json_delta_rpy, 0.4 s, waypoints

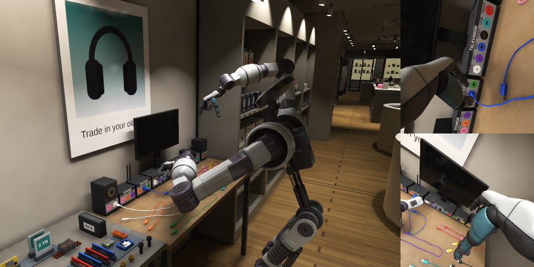R 584 -141 508, 0 0 -100, 100 0 0, 85, tips 21 -14 152, 22 129 153, 8 55 93. L 762 202 106, 41 54 -73, -87 47 -14, 16, tips 21 -33 153, 23 -84 155, 9 -54 92. Base. Camera -320 1540 835, 49 -84 -24, -86 -50 1

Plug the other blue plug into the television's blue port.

{"right": {"position": {"x": 0.0, "y": -0.3, "z": 0.1}, "rotation": {"roll": 0.1, "pitch": 0.0, "yaw": 0.0}, "thumb": {"thumb_x": -0.1, "thumb_y": 0.3, "thumb_z": 0.1}, "index": {"index_x": -0.1, "index_y": 0.1, "index_z": 0.0}, "middle": {"middle_x": 0.0, "middle_y": 0.0, "middle_z": -0.1}}, "left": {"position": {"x": -18.8, "y": -26.6, "z": -4.3}, "rotation": {"roll": -2.5, "pitch": 2.0, "yaw": 29.1}, "thumb": {"thumb_x": 0.3, "thumb_y": 0.3, "thumb_z": 0.0}, "index": {"index_x": -0.1, "index_y": -0.1, "index_z": -0.2}, "middle": {"middle_x": 0.0, "middle_y": -0.1, "middle_z": 0.2}}}
